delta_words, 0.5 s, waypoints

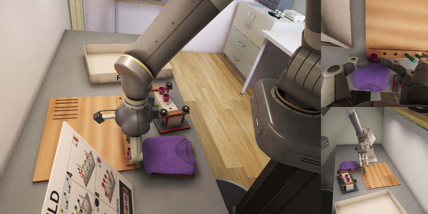R -17 517 434, 0 100 2, -25 -2 97, 30, tips 0 -28 157, 30 125 157, 0 26 161, -30 124 157. Camera 588, 9 62 78, 99 -14 0

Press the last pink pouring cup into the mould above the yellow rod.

R right 1 down 23 away 1 tipaway 0 open 1t500500500i500500500m500500500r500499501
